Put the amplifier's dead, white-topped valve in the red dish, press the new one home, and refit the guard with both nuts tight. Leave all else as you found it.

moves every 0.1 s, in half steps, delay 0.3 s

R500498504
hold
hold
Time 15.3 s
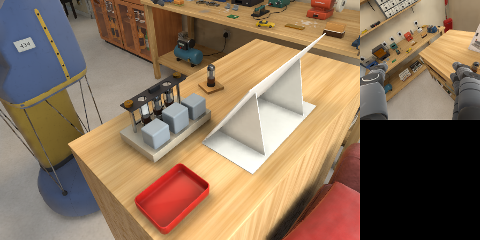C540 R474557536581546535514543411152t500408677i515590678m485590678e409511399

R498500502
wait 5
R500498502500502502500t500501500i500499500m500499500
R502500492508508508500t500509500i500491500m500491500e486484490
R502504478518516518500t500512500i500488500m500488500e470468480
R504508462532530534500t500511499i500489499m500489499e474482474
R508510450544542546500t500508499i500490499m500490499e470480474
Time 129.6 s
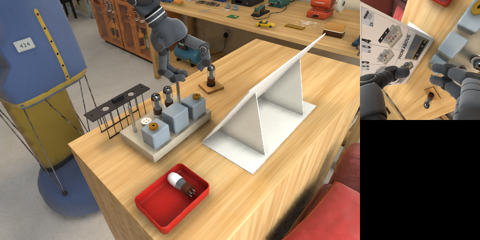C540 R507597427546588490418547533045t500466659i515533660m485533660e384510369

R540496626528544516500e574490608
R540498626526544518500e572496614
R538508622524544520500e570502622
R536520614520540524500e564500632
R528542584512528532500e568522634
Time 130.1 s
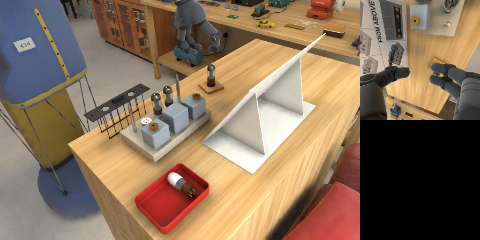C540 R518597461530596499435521573045t500466659i515533660m485533660e404504399

R520562550504516536500e568548626
R512560526502508528500e552546598
R504542512500504518500e528524570
R496520502500502508500e512506538
R496504500e506504514
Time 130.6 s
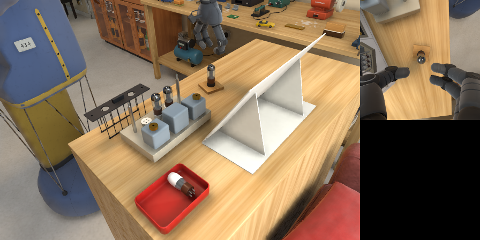C540 R524610481502600505453497588045t500466659i515533660m485533660e421510431

hold
hold
hold
hold
hold
hold
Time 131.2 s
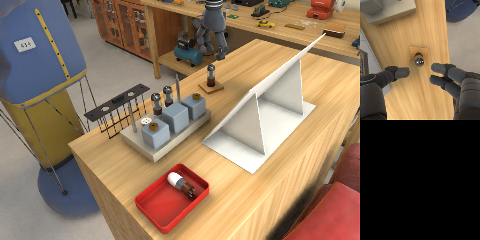C540 R524612481499600505454495588045t500466659i515533660m485533660e422511436

hold
R496498498
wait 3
R496514500500502500500
R496532500500504500500
R496544500500504500500
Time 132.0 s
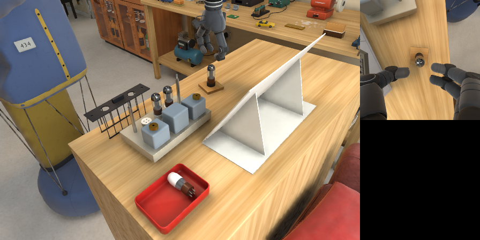C540 R524612481499600505454495588045t500466659i515533660m485533660e422511435

R496546502500504500500
R494542502
R496538502
R498530500
R498526500
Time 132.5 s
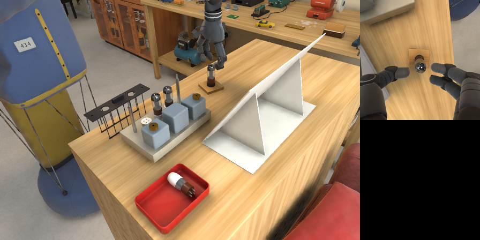C540 R523624481498600505457495590045t500466659i515533660m485533660e424517431

R498514500
R498502502
hold
hold
hold
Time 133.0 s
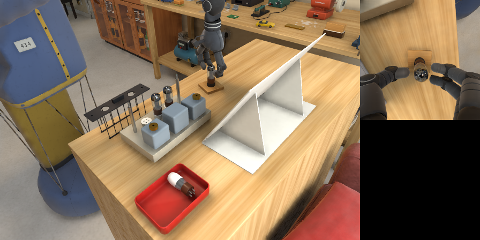C540 R523630481499600505456495590045t500466659i515533660m485533660e425521430

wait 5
Rt500506500i500496500m500496500
Ri500495500m500495500
Rt500505500i500495500m500495500
Rt500503500i500495500m500495500
Rt500502500i500495500m500495500
Rt500502500i500495500m500495500
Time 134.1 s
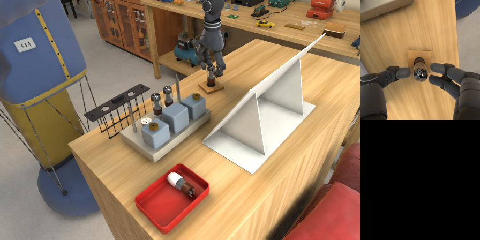C540 R523630481499600505456495590036t500471658i515529660m485529660e425521430

Rt500503500i500495500m500495500
Rt500503500i500495500m500495500
Rt500499500i500495500m500499500
Ri500498500
R498498500t500505497i500496498m500495498
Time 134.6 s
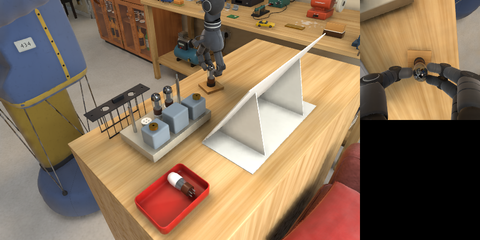C540 R523630481499600505456495590026t500474659i515522660m485523660e425521430

Rt500511495i500494496m500492496
Rt500511495i500493496m500491496
Rt500511495i500492496m500490496
Rt500510496
R498490500
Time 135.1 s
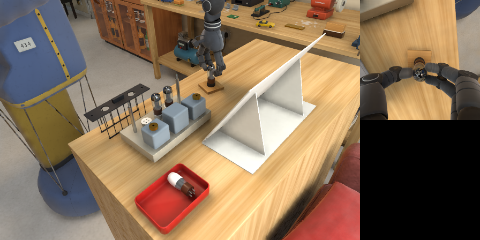C540 R523630481499600505456495590023t500475658i515520660m485521660e425521430

R498482500
R498476502
R498472502
R498464502
R498456500
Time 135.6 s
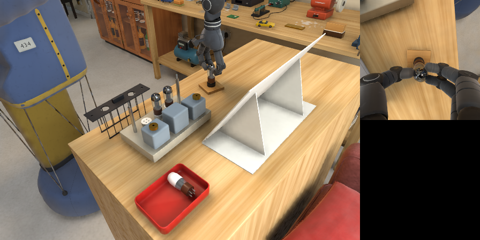C540 R523628481499600505456495590022t500476658i515520660m485521660e425519430

R498458500
R498470502
R498484502
hold
hold
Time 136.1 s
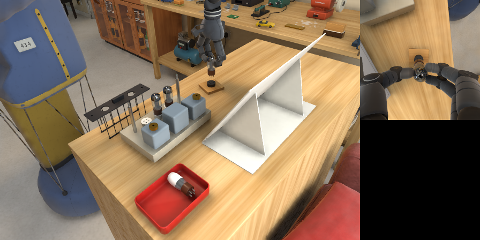C540 R523618481499600505456495590022t500476658i515520660m485521660e423514432

R496482500e496488510
R490464498500500498500e484466506
R466454492498498490500t500510496i500491496m500489495e462446460
R442458484498494480500e444444408
R428462478500492474500t500511496e432452380
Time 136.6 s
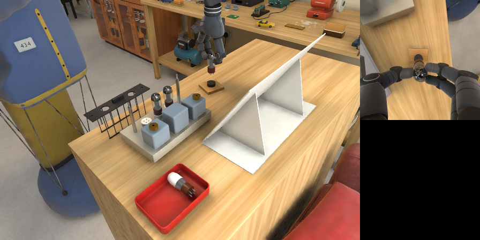C540 R523615481499600505456495590022t500476658i515520660m485521660e421510433

R418472476500492470500t500512495i500489495m500487494e424462372
R412478476498492468500t500514494i500488494m500486493
R406478470498490466500
R400476464498490462500
R398476452496488468500t500512494i500489494m500487493e402474396
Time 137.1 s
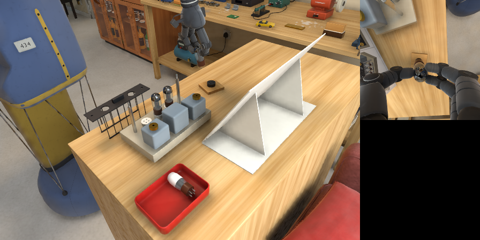C540 R507606476520598503452507587022t500476658i515520660m485521661e402496405

R400470438494486482500t500509496i500491496m500489495e402472414
R410468424492486500500t500511495i500490495m500488494e406478426
R424468412492486516500t500512494i500489494m500487493e416482442
R434468406492486526500t500514494i500488494m500486493e426484454
R440466400490486528500e430484462
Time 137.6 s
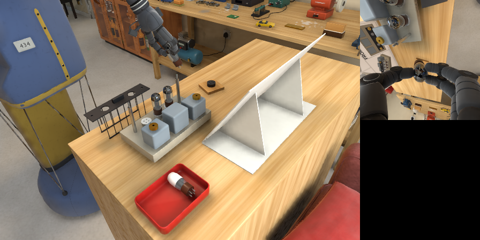C540 R481599462546589502447525581022t500476658i515520660m485521661e375488378

R444468396490486528500e438486472
R446466394492486530500e444482478
R470472394496490532500e470488492
R510486396502492536500e516498512
R532520418506496538500
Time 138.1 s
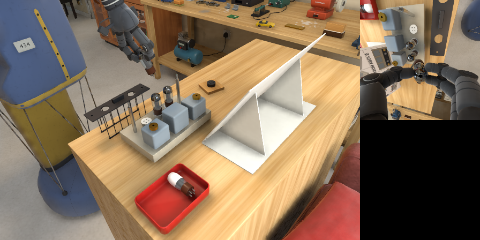C540 R462591435527596500432519571022t500476658i515520660m485522661e354483368

R530560454506498534500
R516588484504498522500
R504590498t500512495i500489494e548548492
R498578500498500502500t500513494e530540488
R498558504i500488494m500485492e522534488
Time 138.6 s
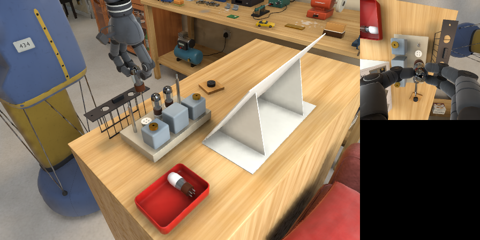C540 R464598414497600505425494566022t500476658i515519660m485522661e365489370

R500544504e518530488
R500532504e512522490
R500520504t500510496i500491495m500488494e508516494
Rt500509496m500489494e504510496
hold
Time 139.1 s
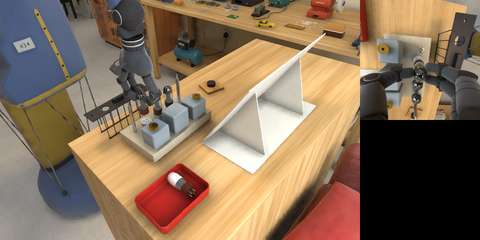C540 R463616414495600505425493566022t500476658i515519660m485521661e371497367

hold
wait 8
R500498504
R502498506
hold
hold
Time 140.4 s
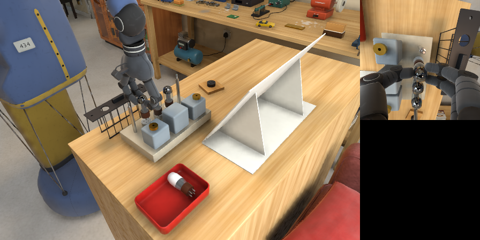C540 R464618414495600505425493566022t500476658i515519660m485521661e371497367

hold
R498502502498502502500
R498508502496502502500
R500510504
R500508504
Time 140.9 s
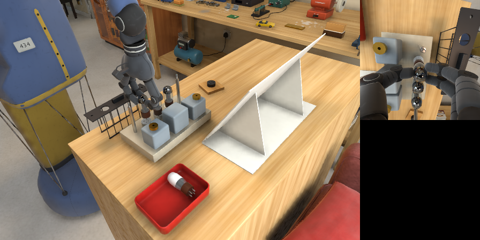C540 R464618414495600505426493567022t500476658i515519660m485521661e372498368

R500508502
R498508502
R498512502t500511496m500488493
R500514502t500512495i500490495m500487493
Rt500514495i500489495m500485493
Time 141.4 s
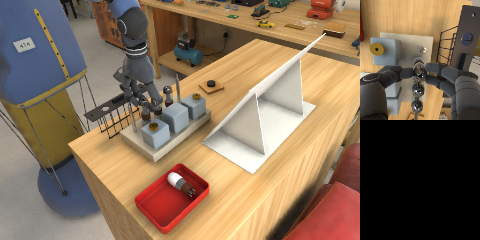C540 R464620415494600503426494567022t500475658i515519660m485521660e373498368

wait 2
R498504502
R498496502t500515493m500486495
R500488504
R498482504
R498484504t500511495i500490496m500488495
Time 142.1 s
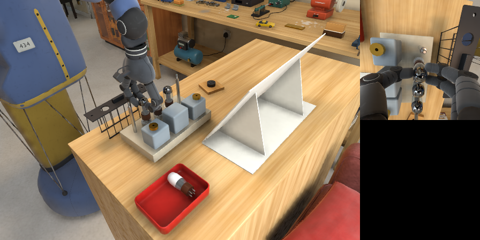C540 R464620414494600503426493567022t500476658i515519660m485522660e373499368

Rt500510496i500491496m500489495
hold
hold
hold
hold
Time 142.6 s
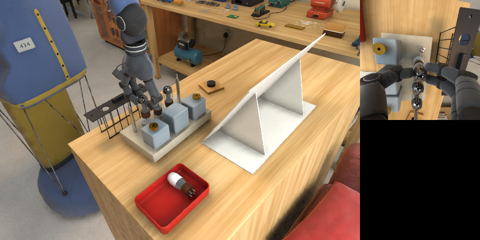C540 R464618415494600503426493567022t500476658i515519660m485522661e372498368

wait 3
R498502500
R496504498502500500500e500504496
R496506498
R498506502
R500508504
R500508504
